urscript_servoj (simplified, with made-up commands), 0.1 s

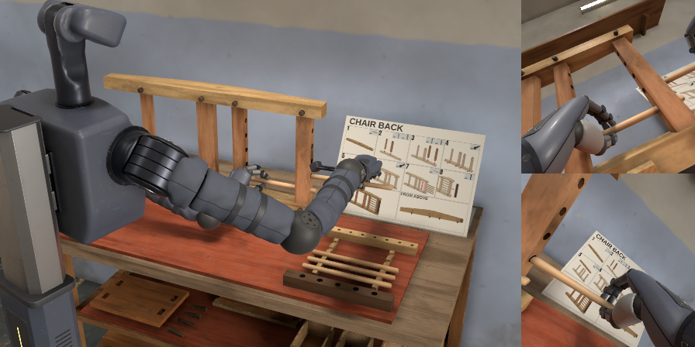R joints 46 42 -43 72 54 -26 1, 745 -302 170, 49 13 -86, 83 23 50, 9, tips 15 34 124, 24 58 125, 6 59 125, -10 43 56, -22 42 51. L joints 47 9 -92 65 -64 -76 127, 657 -7 118, 94 -6 -33, -33 -9 -94, 10, tips 15 -33 124, 24 -58 126, 6 -58 125, -10 -43 56, -22 -41 51. Torso joints 687. Base. Camera -703 -1148 1000, 69 58 -43, 64 -77 -1
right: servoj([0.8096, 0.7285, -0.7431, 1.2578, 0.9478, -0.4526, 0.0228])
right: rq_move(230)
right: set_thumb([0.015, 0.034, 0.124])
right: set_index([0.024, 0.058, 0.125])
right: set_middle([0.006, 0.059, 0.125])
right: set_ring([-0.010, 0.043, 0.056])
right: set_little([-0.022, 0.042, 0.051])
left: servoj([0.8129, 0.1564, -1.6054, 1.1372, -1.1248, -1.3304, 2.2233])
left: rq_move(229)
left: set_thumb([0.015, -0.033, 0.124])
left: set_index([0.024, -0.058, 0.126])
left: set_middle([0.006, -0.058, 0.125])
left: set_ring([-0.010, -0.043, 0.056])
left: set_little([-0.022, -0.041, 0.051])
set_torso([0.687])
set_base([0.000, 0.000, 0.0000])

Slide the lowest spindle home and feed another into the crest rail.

right: servoj([0.8026, 0.7235, -0.7351, 1.2725, 0.9190, -0.4620, 0.0472])
right: rq_move(255)
right: set_thumb([0.015, 0.045, 0.121])
right: set_index([0.023, 0.053, 0.123])
right: set_middle([0.005, 0.054, 0.123])
right: set_little([-0.021, 0.042, 0.051])
left: servoj([0.8135, 0.1555, -1.6054, 1.1337, -1.1244, -1.3289, 2.2247])
left: rq_move(255)
left: set_thumb([0.015, -0.041, 0.122])
left: set_index([0.024, -0.054, 0.125])
left: set_middle([0.006, -0.055, 0.124])
left: set_ring([-0.010, -0.042, 0.056])
left: set_little([-0.021, -0.042, 0.052])
set_base([0.000, 0.000, -0.0003])
